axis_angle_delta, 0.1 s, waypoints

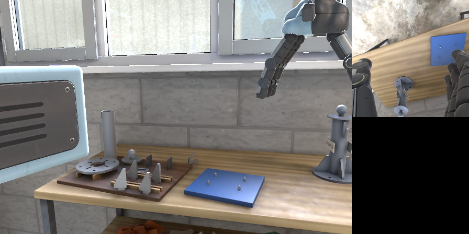R 649 -210 289, 0 0 -100, 0 100 0, 152, tips 0 -92 176, 30 90 178, 0 90 178, -30 90 178. Camera 28 -321 340, 79 58 -18, 59 -81 -2

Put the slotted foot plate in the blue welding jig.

stay
